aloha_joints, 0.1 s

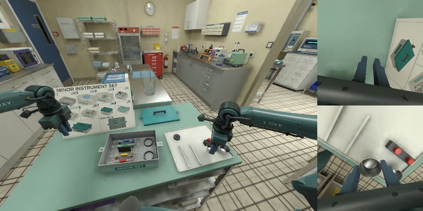R joints 79 78 -90 122 -98 82 -6, 357 -334 78, 0 0 -100, 77 -64 0, 46. L joints 103 44 -115 70 -76 78 107, 562 337 124, 1 0 -100, 99 -11 1, 16. Torso joints 431. Base. Camera 116 -20 518, 81 -18 -56, -22 -98 0
[1.790, 0.774, -2.005, 1.230, -1.331, 1.356, 1.862, 0.14, 1.374, 1.362, -1.566, 2.135, -1.711, 1.435, -0.101, 0.42, 0.431, 0.000, 0.000, 0.000]

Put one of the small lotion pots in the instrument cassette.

[1.789, 0.774, -2.005, 1.230, -1.331, 1.356, 1.861, 0.14, 1.408, 1.265, -1.520, 2.197, -1.675, 1.517, 0.068, 0.41, 0.431, 0.000, 0.000, 0.000]
